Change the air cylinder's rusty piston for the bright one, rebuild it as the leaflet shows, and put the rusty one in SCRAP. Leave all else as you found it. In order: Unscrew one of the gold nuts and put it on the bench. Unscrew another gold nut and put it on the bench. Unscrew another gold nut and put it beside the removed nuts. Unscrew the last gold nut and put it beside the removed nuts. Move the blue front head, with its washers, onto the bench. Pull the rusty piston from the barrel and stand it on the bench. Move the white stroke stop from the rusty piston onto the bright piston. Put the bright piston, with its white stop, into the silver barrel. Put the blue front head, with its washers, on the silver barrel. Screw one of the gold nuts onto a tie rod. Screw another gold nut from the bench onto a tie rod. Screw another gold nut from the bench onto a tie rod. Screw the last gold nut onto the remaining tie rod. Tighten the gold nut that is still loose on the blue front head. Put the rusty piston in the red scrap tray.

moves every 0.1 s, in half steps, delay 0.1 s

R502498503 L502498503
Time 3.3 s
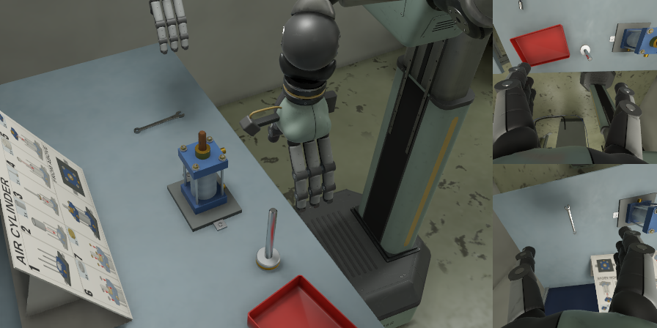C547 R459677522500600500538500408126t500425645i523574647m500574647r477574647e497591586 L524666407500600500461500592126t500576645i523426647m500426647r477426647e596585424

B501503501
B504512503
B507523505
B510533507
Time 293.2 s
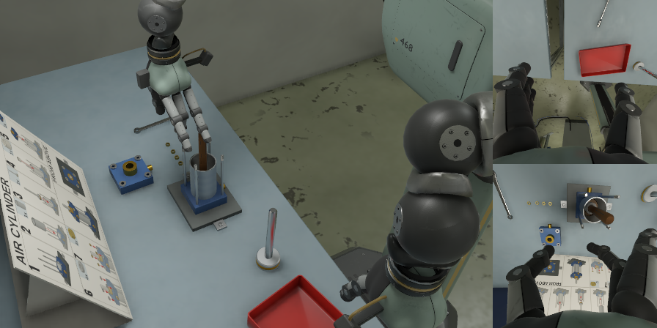C547 R470694464502600496559496419049t500459645i523598633m500525647r477602629e493604535 L548666333500600501452500588126t500576645i523426647m500426647r477426647e618584357

R566482479498496498500t500511500e506486491
R548490487t500512500
R530500492t500506499m500497499
R517504497t500507498i500503497m500487496r500499501
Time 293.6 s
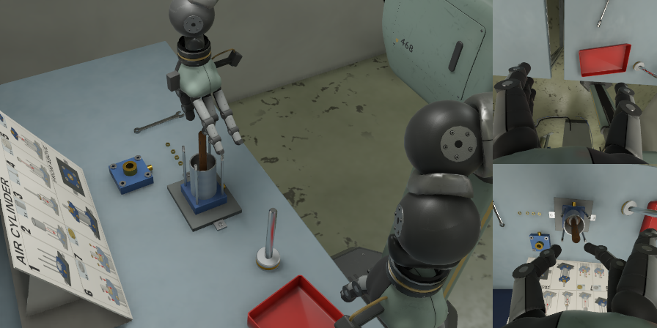C547 R482691460503600496561495421034t500470645i523598633m500522647r477602629e495600534 L548666333500600501452500588126t500576645i523426647m500426647r477426647e618585357

R508504500500498500500t500503500i500505496m500499500r500501500
Rt500504500m500503501
hold
hold
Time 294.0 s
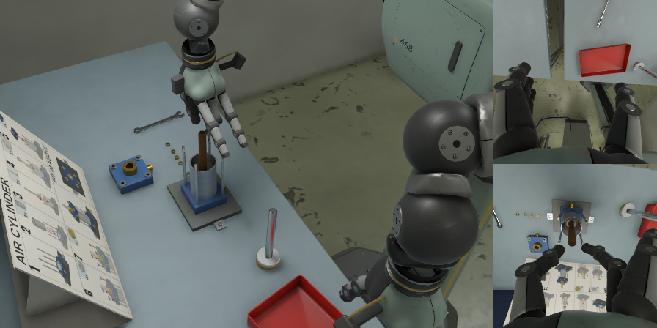C547 R484692459503600496561495421027t500475645i523600631m500519646r477603628e495600533 L548666333500600501452500588126t500576645i523426647m500426647r477426647e618584357

hold
R499522504
R499544506
R499546506
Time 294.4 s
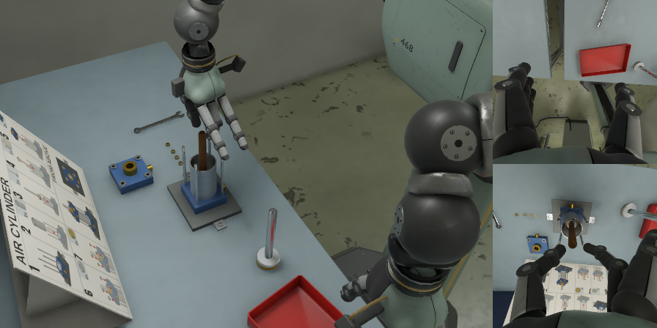C547 R483695460503600496561495421027t500476645i523602630m500521647r477603629e495601533 L548666333500600501452500588126t500576645i523426647m500426647r477426647e618584357

R500536502
R504520503
R504504503
hold
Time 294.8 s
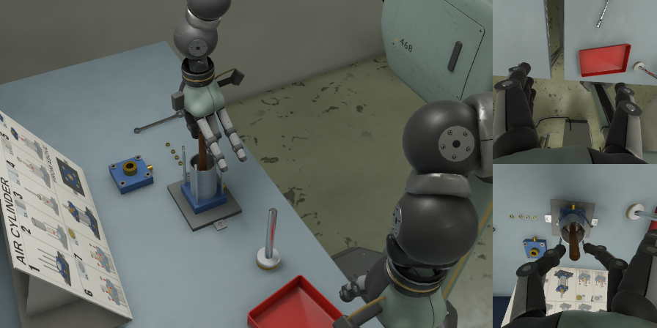C547 R483702460503600496561495421027t500476645i523602630m500521647r477603629e493606532 L547666333500600501452500588126t500576645i523426647m500426647r477426647e618584357

hold
hold
hold
Rt500503500m500496500
Rt500504500m500495500
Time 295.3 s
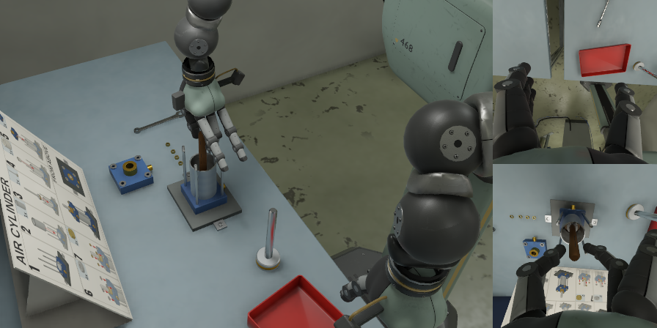C547 R483702460503600496561495421027t500476645i523602630m500521647r477603629e493606532 L548666333500600501452500588126t500576645i523426647m500426647r477426647e618584357

Rt500504500m500495500
Rt500504500m500495500
Rt500504500m500495500
Rt500504500m500495500
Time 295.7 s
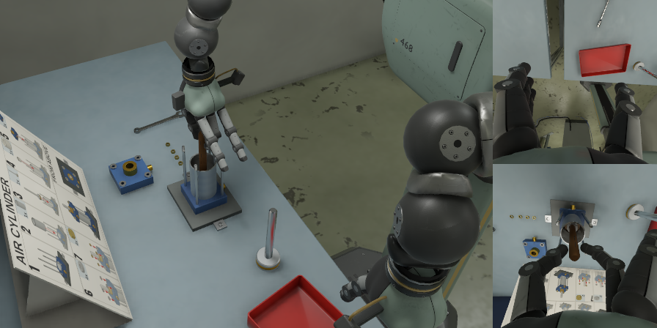C547 R483702460503600496561495421018t500480645i523602630m500516647r477603629e493606532 L548666333500600501452500588126t500576645i523426647m500426647r477426647e618584357

Rt500504500m500495500
Rt500502499m500495498r500499501
Rt500508497i500498501m500486494r500497503
Rt500514494i500495504m500477488r500494505
Rt500516493i500493506m500476487r500493506
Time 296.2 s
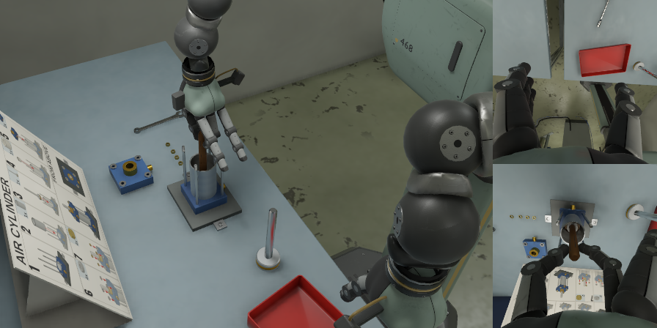C547 R483702460503600496561495421011t500483645i523601631m500512647r477602630e493606532 L548666333500600501452500588126t500576645i523426647m500426647r477426647e618584357

Rt500517493i500494504m500476487r500493505
Ri500496503r500494505
Rt500516493i500497502r500493505
Ri500495503r500493504
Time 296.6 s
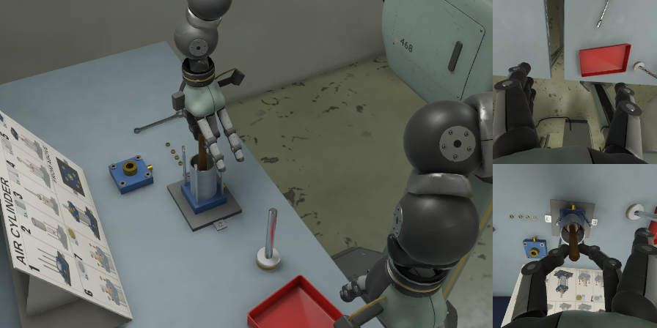C547 R483702460503600496561495421009t500484644i523592638m500511646r477594636e493606532 L548666333500600501452500588126t500576645i523426647m500426647r477426647e618584357

R502490502i500497502r500495503
R502478502i500497502r500495503
R502462502i500497502r500494503
R502448502e512472500
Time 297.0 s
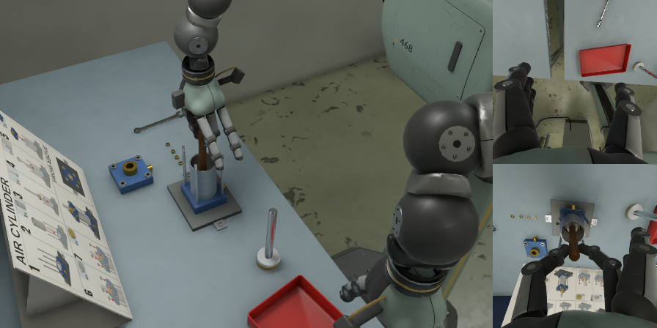C547 R483700460503600496561495421009t500484644i523588641m500511646r477587641e493605533 L548666333500600501452500588126t500576645i523426647m500426647r477426647e618584357

R502434502i500499500r500496502e516464501
R502422502r500496502e520458500
R502420502i500499500r500496502e527448497
R502420500i500497502e530448494
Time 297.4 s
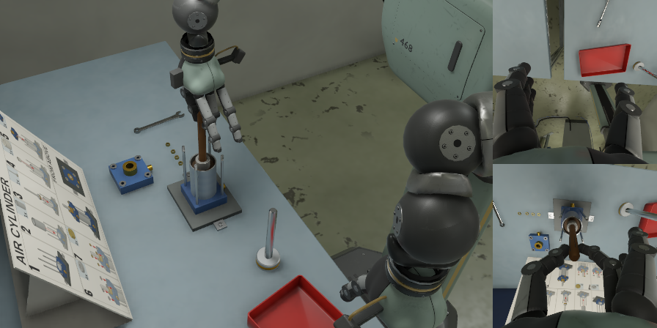C547 R483687460503600496561495421009t500484644i523585642m500511646r477581644e497598534 L548666333500600501452500588126t500576645i523426647m500426647r477426647e618584357

R502426500i500495502e528454493
R502436502e530456492
R500450502e526462491
R502464500i500497501e517476489
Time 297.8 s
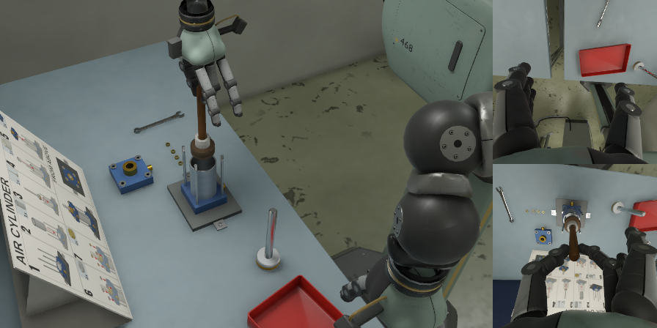C547 R483671460503600496561495421009t500484644i523580644m500511646r477578645e503587534 L548666333500600501452500588126t500576645i523426647m500426647r477426647e618584357

R502478498e506490489
R501488494500498500500e503496486
R500494490e502498482
R503496484500496500500
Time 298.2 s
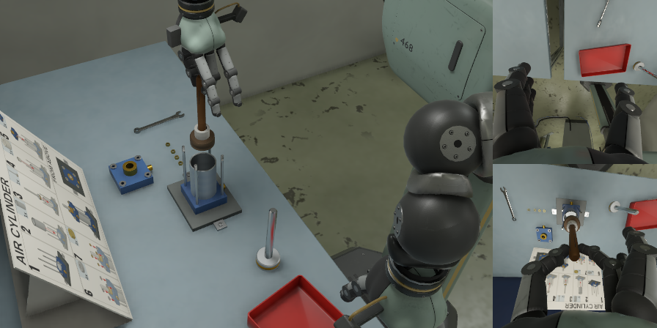C547 R483666459503600496562495421009t500484644i523578645m500511646r477578645e506583533 L548666333500600501452500588126t500576645i523426647m500426647r477426647e618584357

R505498476500494500500
R504496470500494500500
R504498462500494500500
R503502454498494500500
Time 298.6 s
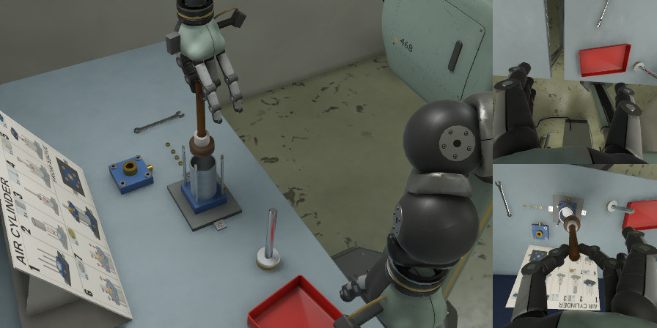C547 R483666453503600496565495424009t500484644i523578645m500511646r477578645e506583527 L548666333500600500452500588126t500576645i523426647m500426647r477426647e618584357

R505510448498492500500
R503520444500490500500
R504530440500490502500
R503538433500490502500
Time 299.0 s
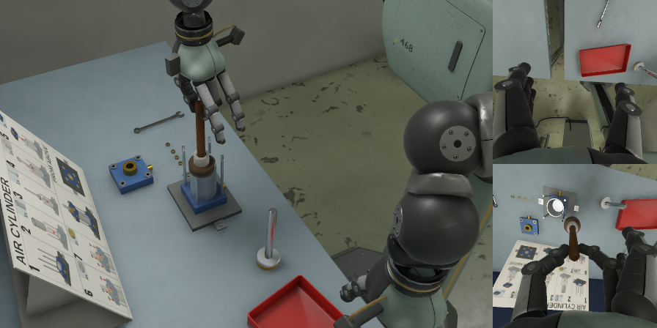C547 R484669441504600497569495428009t500484644i523578645m500511646r477578645e506585515 L548666333500600500452500588126t500576645i523426647m500426647r477426647e618584357

R504542431498490500500
R505548434498488500500
R504552440498488502500
R503554445500490502500
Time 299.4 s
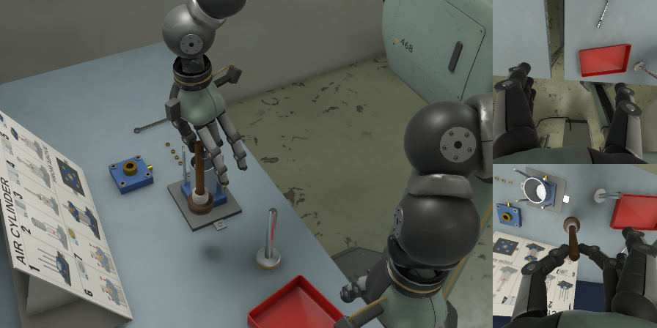C547 R484679426505600497575495434009t500484644i523578645m500511646r477578645e506592499 L548666333500600501452500588126t500576645i523426647m500426647r477426647e618584357

R504552450500492500500
R504552458498494500500
R502550470498494502500
R502546480498494502500
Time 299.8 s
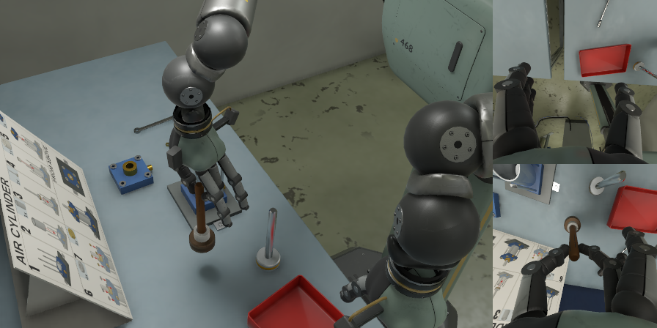C547 R485692414505600497579495439009t500484644i523578645m500511646r477578645e507601486 L548666333500600501452500588126t500576645i523426647m500426647r477426647e618584357

R503542486
R502538492500498502500
R502536498500498500500
R502534502
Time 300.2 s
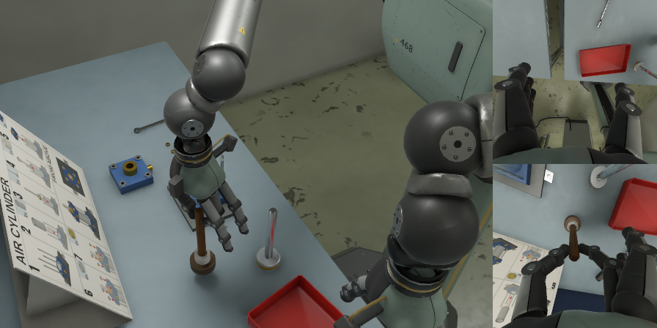C547 R485702409504600497581495442009t500484644i523578645m500511646r477578645e507608481 L548666333500600501452500588126t500576645i523426647m500426647r477426647e618584357

R501528504
R501520504
R501510504
hold
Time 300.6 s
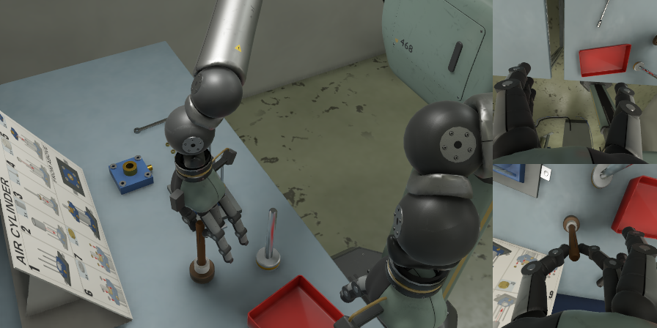C547 R485709409505600497581495442009t500484644i523578645m500511646r477578645e506612480 L548666333500600501452500588126t500576645i523426647m500426647r477426647e618584357

hold
hold
hold
hold
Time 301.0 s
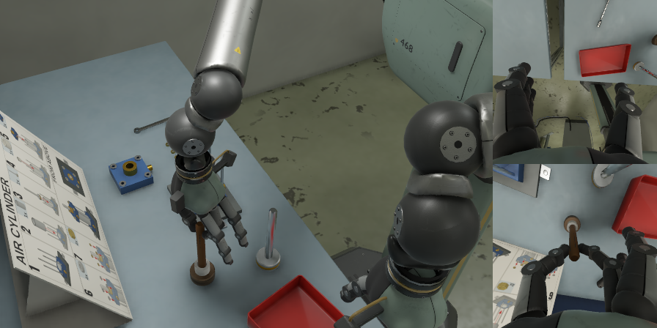C547 R485710409505600497581495442009t500484644i523578645m500511646r477578645e506612480 L548666333500600501452500588126t500576645i523426647m500426647r477426647e618584357

hold
R503496507
hold
hold
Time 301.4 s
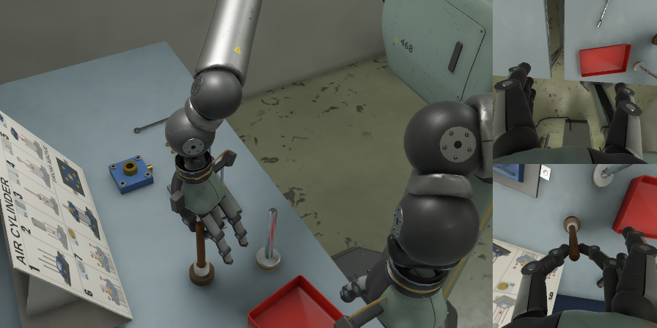C547 R485710409505600497581495442009t500484644i523578645m500511646r477578645e506612480 L548666333500600501452500588126t500576645i523426647m500426647r477426647e618584357

hold
hold
R502500502
R502504502
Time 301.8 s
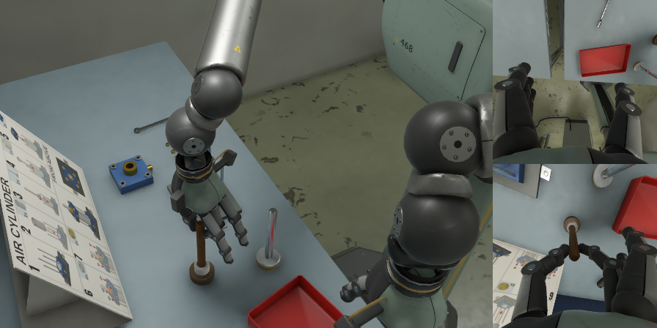C547 R485710410505600497581495442009t500484644i523578645m500511646r477578645e506612481 L548666333500600501452500588126t500576645i523426647m500426647r477426647e618584357

R501504504
R501502504
R501502504
R501502504
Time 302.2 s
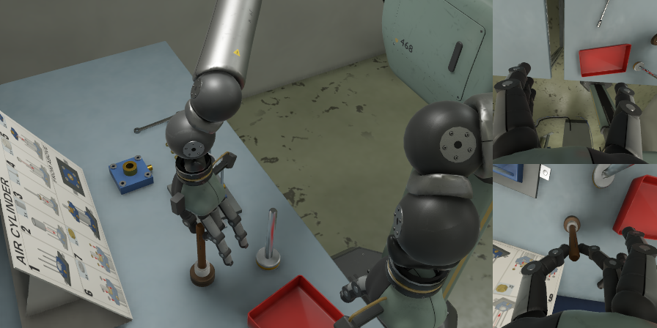C547 R485712409505600497581495442009t500484644i523578645m500511646r477578645e505613480 L548666333500600501452500588126t500576645i523426647m500426647r477426647e618584357

R501496504
hold
hold
hold
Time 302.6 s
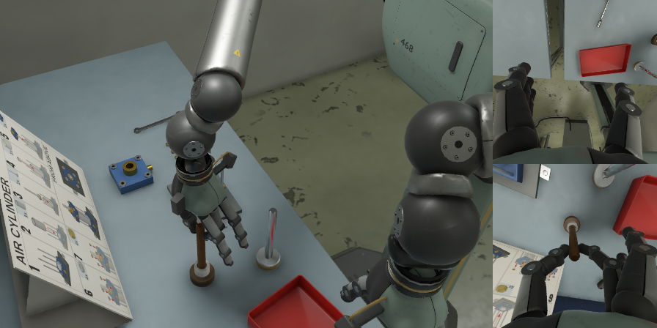C547 R485712410505600497581495442009t500484644i523578645m500511646r477578645e505613480 L548666333500600501452500588126t500576645i523426647m500426647r477426647e618584357

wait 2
R502498502t500511496m500484493
Rt500503499m500496499
Rt500499500m500501500
hold
R501500504t500499500
Rt500499500m500500499
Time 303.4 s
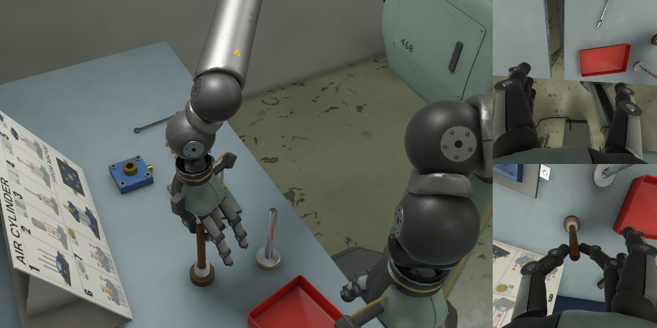C547 R485712409504600497581495442014t500482645i523578645m500514647r477578645e506613480 L548666333500600501452500588126t500576645i523426647m500426647r477426647e618584357

Rt500496500m500503500
Rt500491500i500510495m500510500r500510495
Rt500489500i500514492m500513500r500514492
Rt500488500i500514492m500513500r500518488
Rt500492500i500513492m500508500
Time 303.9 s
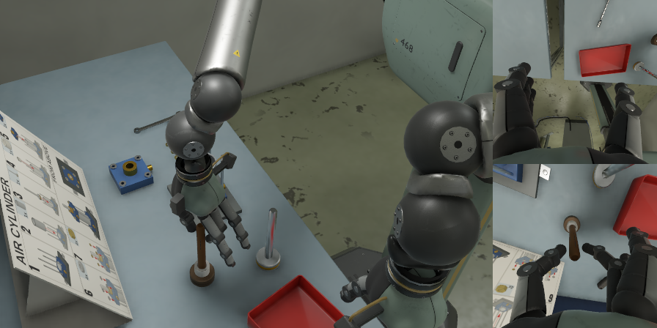C547 R485712409505600497581495442028t500475645i523585641m500521647r477586641e505614480 L548666333500600501452500588126t500576645i523426647m500426647r477426647e618584357

Rt500497500i500510493r500511492
Ri500508494
Ri500504496r500504497
hold
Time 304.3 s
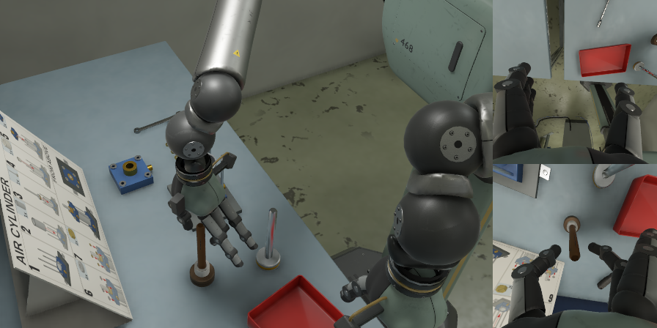C547 R485712409505600497581495442043t500469645i523599632m500529647r477602630e505614480 L548666333500600501452500588126t500576645i523426647m500426647r477426647e618584357

Ri500504497
R503500505498500502500i500502498
R504510509493500507500i500504497
R505516513485500511500i500502498
R507518516478500516500
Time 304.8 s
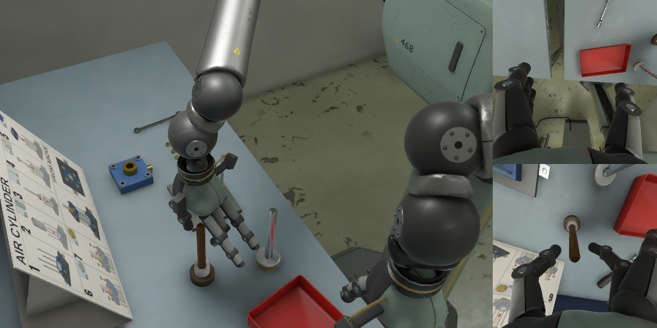C547 R485713410502600495581495442043t500469645i523602630m500529647r477602629e504613483 L548666333500600501452500588126t500576645i523426647m500426647r477426647e618584357

R507516514472500519500
R510518512469500520500i500502498
R508518510469500520500i500503497
R508520510469500520500
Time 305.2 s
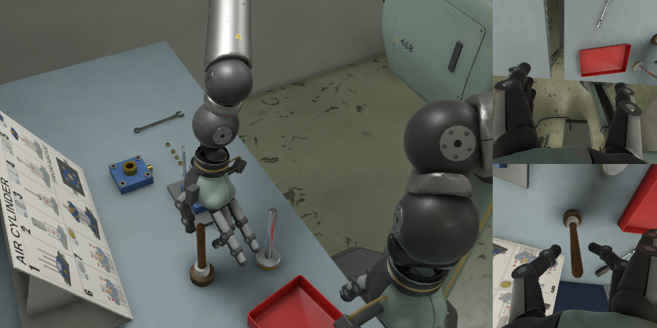C547 R486717412489596476582495443043t500469645i523600631m500529647r477602629e496614497 L548666333500600501452500588126t500576645i523426647m500426647r477426647e618584357

R507520507469500520500
R505520507469500522500e482526537
R503524507471500521500e486530530
R503536507476500516500e485548522
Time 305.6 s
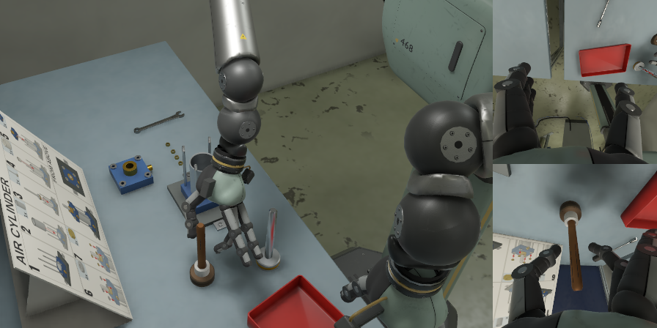C547 R487722412474585455583496444043t500469645i523600631m500529647r477602629e491619507 L548666333500600501452500588126t500576645i523426647m500426647r477426647e618584357

R502546502483500511500e485566522
R496556497e490570508
R493560494e497558493
R493548493
